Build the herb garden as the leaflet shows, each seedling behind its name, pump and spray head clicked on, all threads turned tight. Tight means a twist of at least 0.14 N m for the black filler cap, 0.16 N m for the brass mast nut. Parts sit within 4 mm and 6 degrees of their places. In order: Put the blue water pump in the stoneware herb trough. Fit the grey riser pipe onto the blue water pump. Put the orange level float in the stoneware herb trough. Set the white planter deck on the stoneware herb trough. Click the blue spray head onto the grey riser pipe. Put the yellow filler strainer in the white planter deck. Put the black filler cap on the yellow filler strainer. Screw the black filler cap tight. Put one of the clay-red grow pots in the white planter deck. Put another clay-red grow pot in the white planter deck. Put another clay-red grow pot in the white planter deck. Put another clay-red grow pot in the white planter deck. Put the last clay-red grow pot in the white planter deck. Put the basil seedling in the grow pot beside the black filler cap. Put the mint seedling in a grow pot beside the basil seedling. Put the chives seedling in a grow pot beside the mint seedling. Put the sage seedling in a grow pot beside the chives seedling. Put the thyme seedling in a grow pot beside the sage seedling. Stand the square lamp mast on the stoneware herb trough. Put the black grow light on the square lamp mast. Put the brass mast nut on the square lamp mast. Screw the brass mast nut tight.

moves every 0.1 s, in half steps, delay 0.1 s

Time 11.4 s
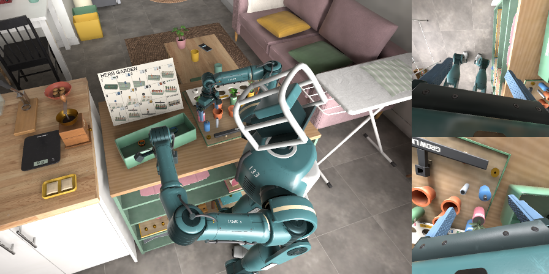C548 R500763525500600500434500425110e575699528 L461724402500600501494499600110e484675330

R484532497500500500460 L511500463
R484538495500498500460 L517500439
R489534498501498502460 L525498420
R495522498501500502460 L531498405
R499508498500500500464 L532498400
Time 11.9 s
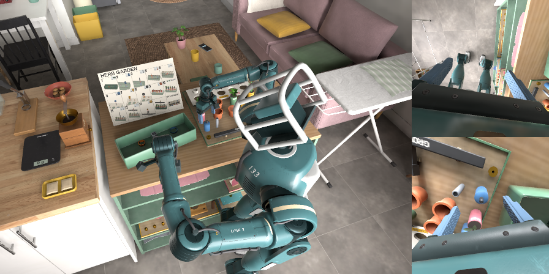C548 R497771524500600500434500425081e571699530 L466724387500600501494499600110e489676313

L532500400e546506406
L532500400e552508410
L531498399e557514413
L531498399e564518415
L531500399e568524422
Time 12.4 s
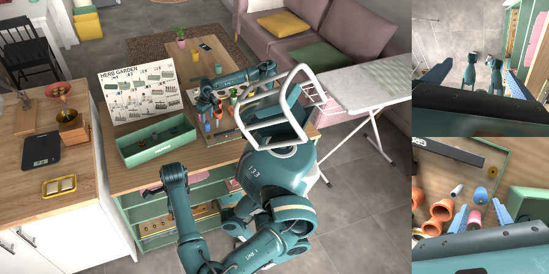C548 R497771524500600500434500425050e571699530 L475724360500600501493499600110e504679288

L532500400e574526426
L529500406e575524436
L528498414
L522498433
L513500458
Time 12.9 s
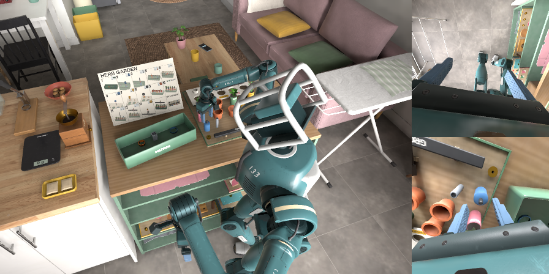C548 R497771524500600500434500425050e571699530 L483723335500600501493499600110e523686273

L506500479
hold
hold
hold
hold
R498514501
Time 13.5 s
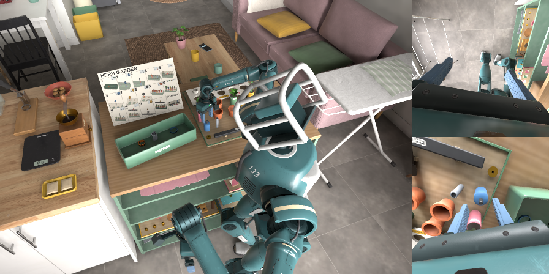C548 R497771524500600500434500425050e571699530 L484723332500600501494499600110e525687271

R496528501501502502500
R498544501
R500550500
R500546500
R500534500e491508503
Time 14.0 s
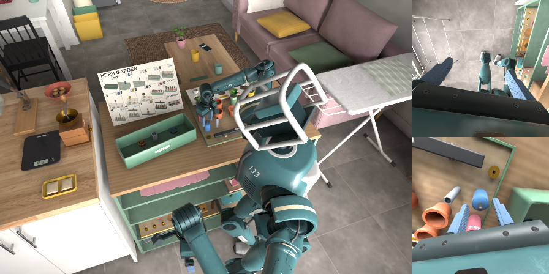C548 R497781524499600500434500425050e567699531 L484723332500600501493499600110e525687271

R500518500
hold
hold
R500500500500500500460
R500500500500500500460
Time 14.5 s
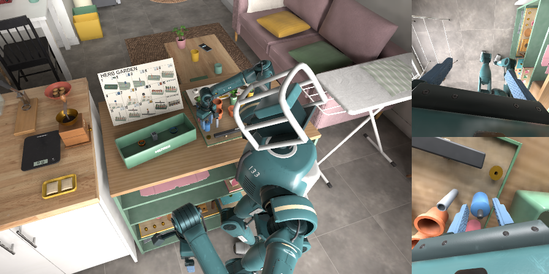C548 R497784524499600500434500425050e566700531 L484723332500600501493499600110e525687271

R500500500500500500460
R500500500500500500462
hold
hold
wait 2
R500484500
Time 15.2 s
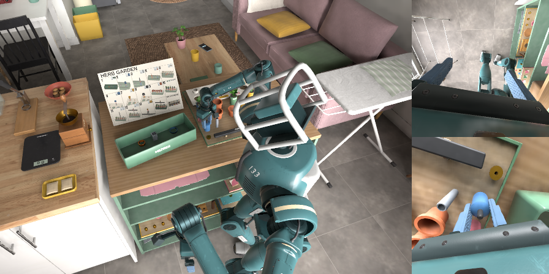C548 R497784524499600500434500425035e566700531 L484723332500600501493499600110e525687271

R497464499
R493438498
R485418499
R464410500500502500500
R438416498500504500500
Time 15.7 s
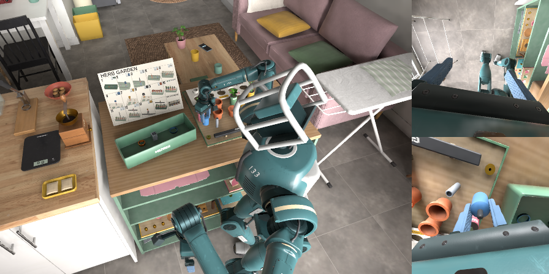C548 R494770524499600500433500425035e569699530 L484723332500600501493499600110e525687271

R410438497499506498500
R393462496499508498500
R385482497500510500500
R383494498500512500500
R394502498500510500500
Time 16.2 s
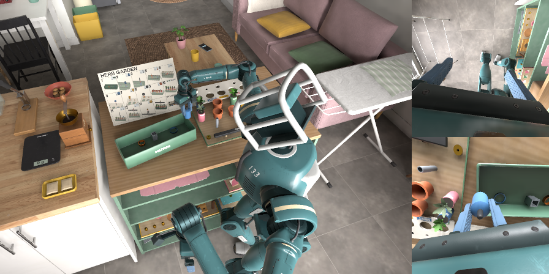C548 R465757523500600500427500431035e540702532 L484723332500600500493500600110e525687271

R411508499501508502500
R441516499
R464520500e466500493
R484514501 L500500500
hold
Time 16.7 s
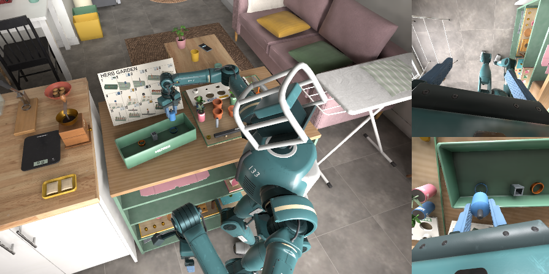C548 R450760522500600500425500434035e526704529 L484723332500600500493500600110e525687271

hold
hold
R501516502
R501534502502500499500
R501550502
R500558500503502501500
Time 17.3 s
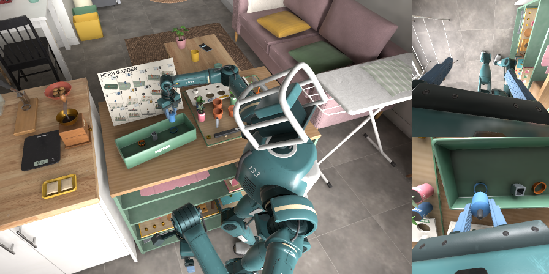C548 R450765522500600501425500434035e525705529 L484723332500600501493499600110e525687271

R500560500
R500558500
R501550502
R500538500
R500528500
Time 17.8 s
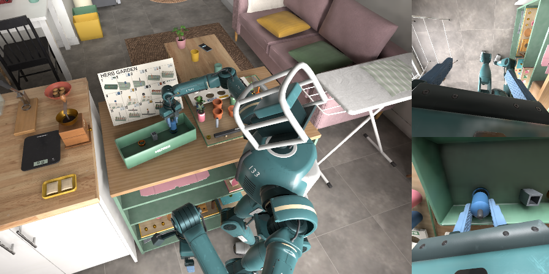C548 R450781523500600501424501434035e524708528 L484723332500600501493499600110e525687271

R500526500
R500524500
R501528502
hold
hold
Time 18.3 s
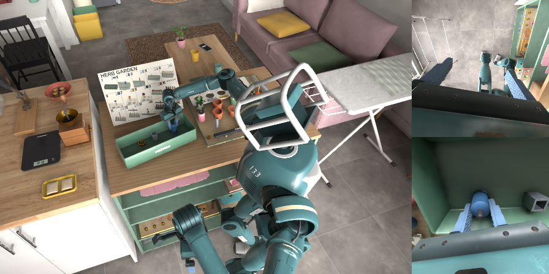C548 R450784522499600501424500435035e523709528 L485723331500600501493499600110e525687271

R501520502
R501510502
R501502502
R501496502
hold
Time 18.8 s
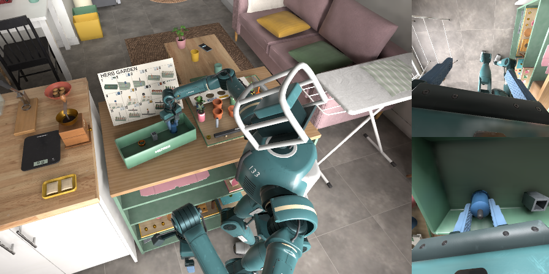C548 R450784522499600501424500434035e523709528 L484723332500600501493500600110e525687271

R501494502
hold
hold
R500498500500500500500
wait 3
R500500500500500500511
hold
hold
